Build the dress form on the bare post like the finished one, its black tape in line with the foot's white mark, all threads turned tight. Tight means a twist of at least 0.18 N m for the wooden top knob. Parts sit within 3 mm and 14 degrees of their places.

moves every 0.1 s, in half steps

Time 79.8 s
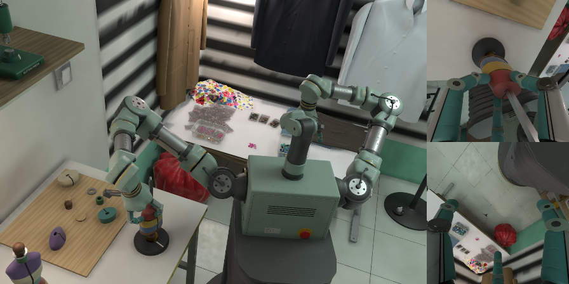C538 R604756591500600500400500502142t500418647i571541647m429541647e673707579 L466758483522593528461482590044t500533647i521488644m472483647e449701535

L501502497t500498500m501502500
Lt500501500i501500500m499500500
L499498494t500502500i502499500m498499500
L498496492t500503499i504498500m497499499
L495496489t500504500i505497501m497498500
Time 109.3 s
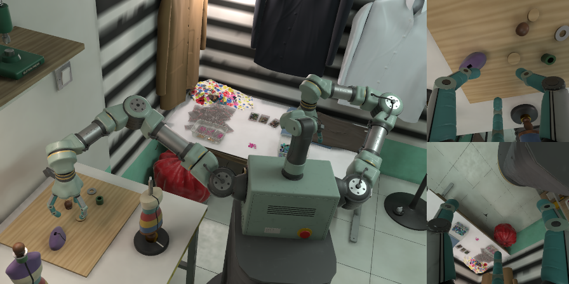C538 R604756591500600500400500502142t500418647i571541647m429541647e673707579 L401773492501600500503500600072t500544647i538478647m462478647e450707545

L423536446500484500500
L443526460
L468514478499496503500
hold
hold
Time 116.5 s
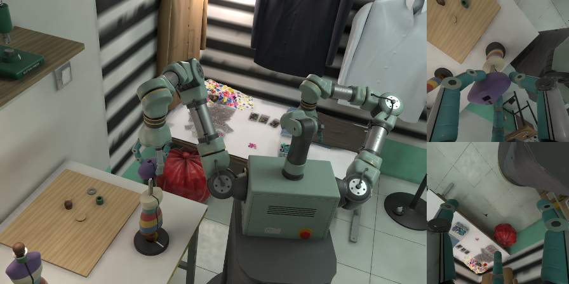C538 R604757591500600500400500502142t500418647i571541647m429541647e673707579 L472713490500600499562501578049t500531645i529484646m471484646e491674554

L503510498t500498500i491502498m508502498
L505520497501500502500t500497499i491504497m509504497
L503524498t500496499
L503522498
L502518499
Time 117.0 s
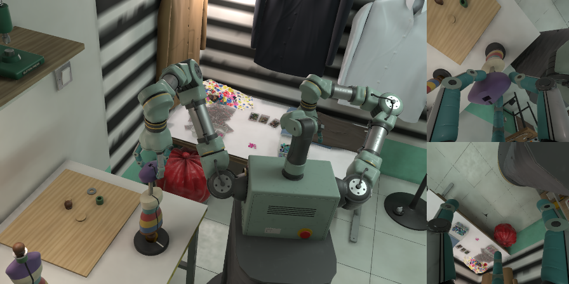C538 R604757591500600500400500502142t500418647i571541647m429541647e673707579 L473717490499600499562501578048t500530645i529485646m471485646e490675555

L502514499i491503498
L502514499
L501514497
L501516497
L502516496
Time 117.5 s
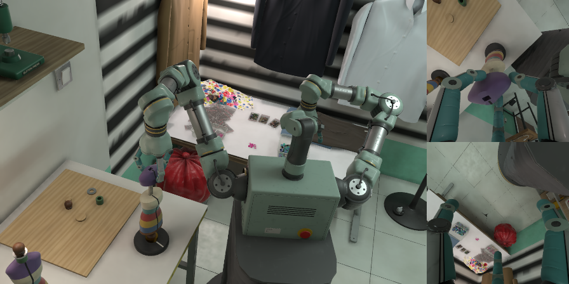C538 R604757591500600500400500502142t500418647i571541647m429541647e673707579 L473721490499600499562501578048t500530645i529485646m471485646e488677556

L502518496
L501520497
L502522499
L502526499m510502497
L502532499
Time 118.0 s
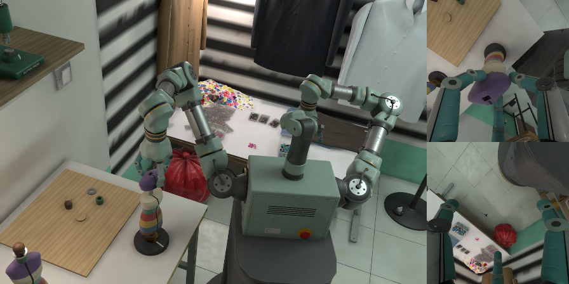C538 R604756591500600500400500502142t500418647i571541647m429541647e673707579 L473725490499600499562501578048t500530645i529485646m471485646e485679557

L502540496
L502546496
L502546496i490502498m509503498
L502538499
L502526499t500498500
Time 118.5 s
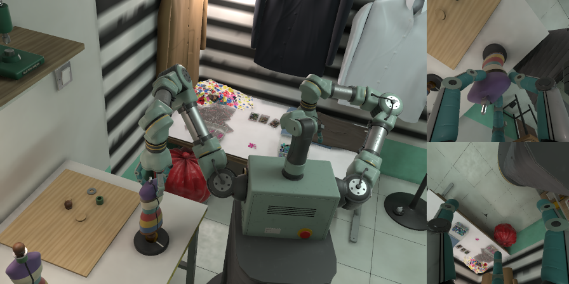C538 R604757591500600500400500502142t500418647i571541647m429541647e673707579 L473736490499600499562501578048t500530645i529485647m471484646e481683559

L501514497m509502498
Lt500499499i493502498m506501498
L503500498t500499500i498501500m502500500
L504498500t500501500i501500500m499500500
L507498503t500502500i502499500m498499500
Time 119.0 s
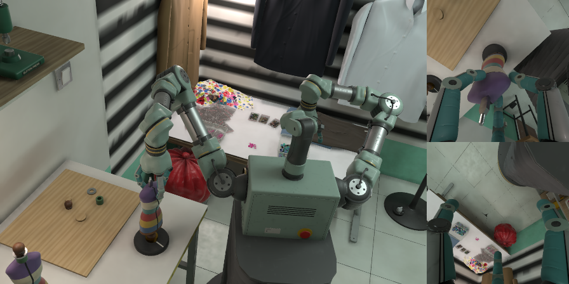C538 R604756591500600500400500502142t500418647i571541647m429541647e673707579 L473738490499600499562501578050t500531646i530484647m470484647e480684559

L508496505t500503500i503498500m497498500
L509496506t500504500i503498500m496498500
L509496506t500510501i507495500m493495500
Lt500510501
hold
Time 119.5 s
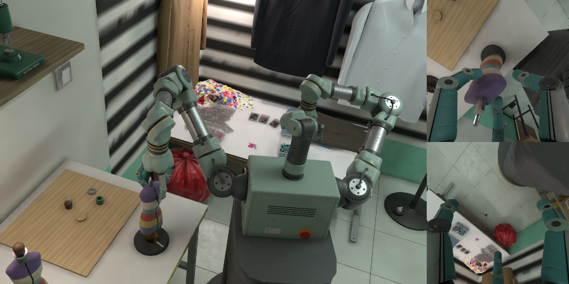C538 R604757591500600500400500502142t500418647i571541647m429541647e673707579 L474738492499600499562501578066t500540647i536480647m463480647e481684561

hold
hold
Lt500501500i500499500m500499500
L503496501
L513488513
L526478531t500495500i496502500m504502500
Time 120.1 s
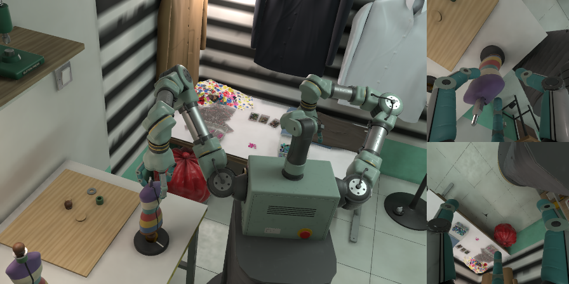C538 R604756591500600500400500502142t500418647i571541647m429541647e673707579 L475737494499600499562501578071t500544647i538478647m462478647e482684561

L538470559t500488500i489506500m510506500
L541470583t500488500m510506500
L526486601500498500500t500496500i493504500m507504500
L504508610500496500500t500490497i488507496m512507496
L477528608502494499500t500497500i497502500m503502500
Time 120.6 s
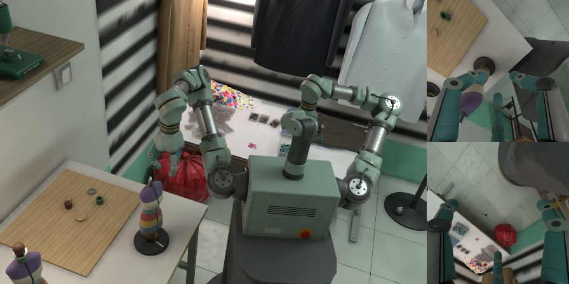C538 R605757591500600500400500502142t500418647i571541647m429541647e673707579 L480734511499600499561502579046t500532646i526485646m473485646e497691576

L456540597502494499500t500492498i491506497m509505497
L434548576502494499500t500484494i481511491m519511492
L416554554t500501501i502499501m498499501
L401556525503496501500i508495503
L393556504503494501500e433530494
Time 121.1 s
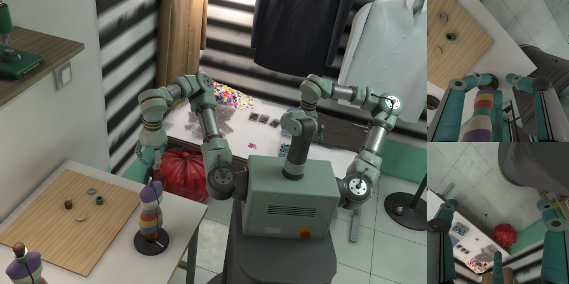C538 R604757591500600500400500502142t500418647i571541647m429541647e673707579 L466744527500600498558501581030t500525646i519489645m481489645e500703585

L390558492
L391562489501494502500
L394566492502496503500
L397568492502494503500
L401568495
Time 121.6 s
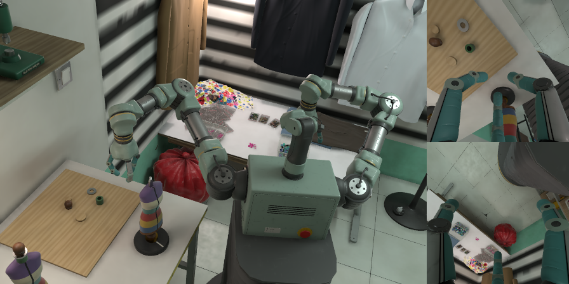C538 R604757591500600500400500502142t500418647i571541647m429541647e673707579 L443758526500600499555501584042t500529647i525486646m475486646e484709581

L401570495501494502500
L402570497
L405568497501494502500
L421556497
L442542498
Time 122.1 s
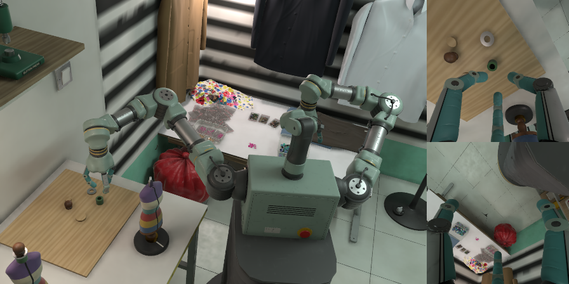C538 R604756591500600500400500502142t500418647i571541647m429541647e673707579 L420775526500600500551500586042t500529647i525485646m475486646e470716576

L468522498
L487508498
hold
hold
hold
L502520496e496524505
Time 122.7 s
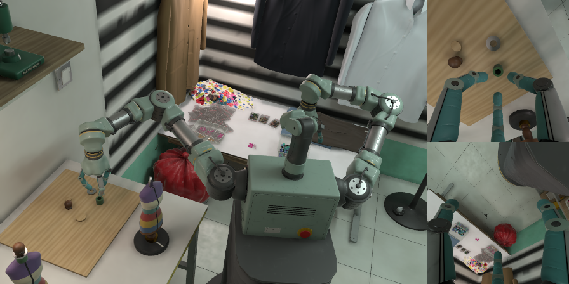C538 R604757591500600500400500502142t500418647i571541647m429541647e673707579 L417777526499600500551500586042t500529647i525485646m475486646e468718574

L502542496
L502560496
L503560498502500499500
L503548498
L502536499t500495500i497502500m503502500
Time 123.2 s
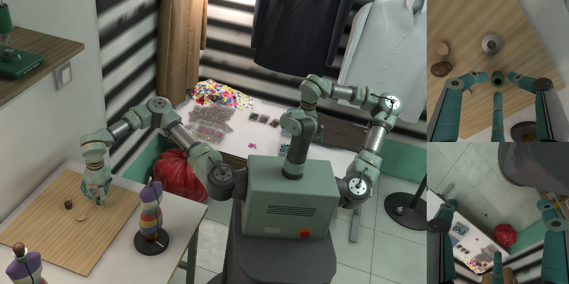C538 R604756591500600500400500502142t500418647i571541647m429541647e673707579 L417789526500600500551500586042t500529647i525485646m475486646e466726575

L502522499500500500500t500489500i490506500m510506500
L502512499t500496499i496502499m503502499
L502504499t500497500i498501500m501501500
Lt500497500i496502500m504502500
Lt500495499i496503499m504502499
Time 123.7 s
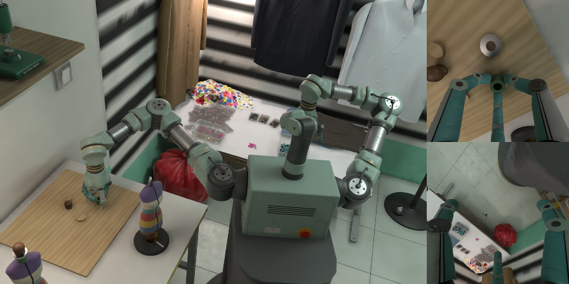C538 R604756591500600500400500502142t500418647i571541647m429541647e673707579 L417792526500600500551500586026t500520647i519489647m481489646e466728575

Lt500497500i498501500m502501500
Li499501500m501500500
Lt500496498i494503498m505503498
Lt500492496i490506495m510506495
Lt500491496i489506495m511507495
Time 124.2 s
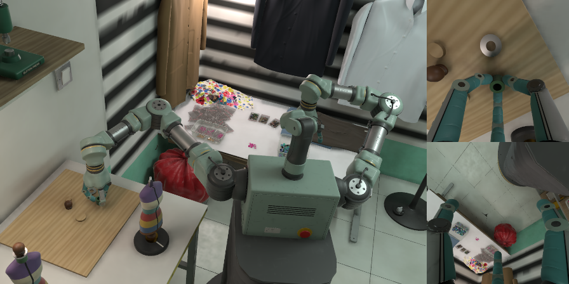C538 R604756591500600500400500502142t500418647i571541647m429541647e673707579 L417792526500600500551500586022t500518646i517490646m483490646e466728575

L503486498t500492497m510506495
L502472496
L504450495
L508430493
L519408486500502500500
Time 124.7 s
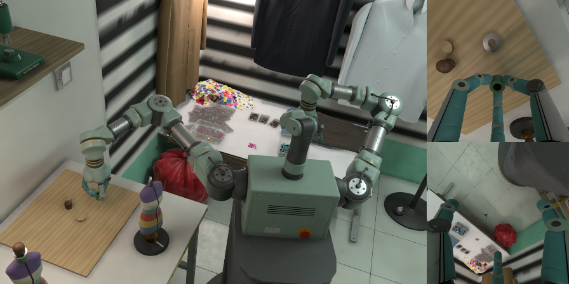C538 R604756591500600500400500502142t500418647i571541647m429541647e673707579 L418783525500600500551500586022t500518646i517490646m483490646e466724575

L533392477500504500500
L544386468500504500500
L552386462500504500500
L556388457500506500500
L557390456e518444484
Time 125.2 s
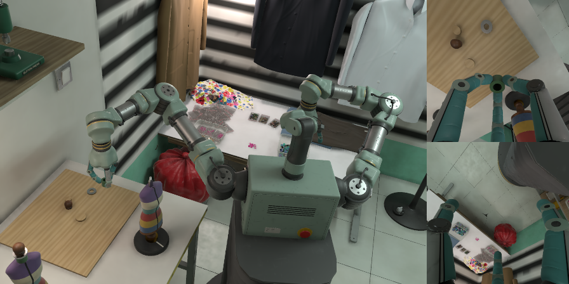C538 R604757591500600500400500502142t500418647i571541647m429541647e673707579 L427762519500600500554500584022t500518646i517490646m483490646e471709572

L559392455500506500500
L560394456
L561394454500506500500
L561394454
L562396453500504500500
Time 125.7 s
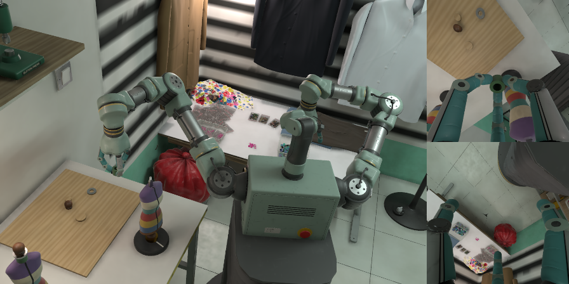C538 R604756591500600500400500502142t500418647i571541647m429541647e673707579 L440736509499600500557500582022t500518646i517490646m483490646e475696567

L564398452499504498500
L568400449499504498500
L571404447500506500500
L577412442
L582426438500506500500
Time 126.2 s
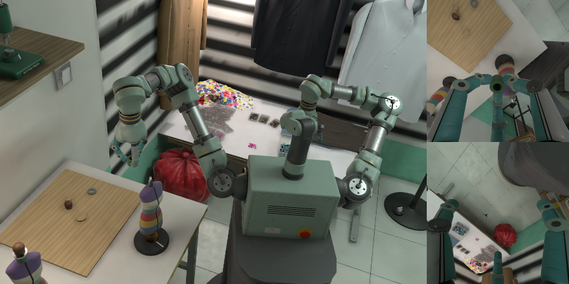C538 R604757591500600500400500502142t500418647i571541647m429541647e673707579 L456716498499600501560500580022t500518646i517490646m483490646e482681557

L580452439
L574476445
L560494456e490496483
L543502467
L525502480
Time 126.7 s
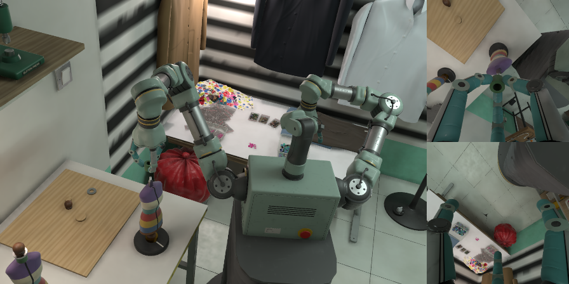C538 R604757591500600500400500502142t500418647i571541647m429541647e673707579 L469712488499600500561500579022t500518646i517490646m483490646e483676551

Li489505495m509506496
hold
hold
L501512497
L501524497503500501500
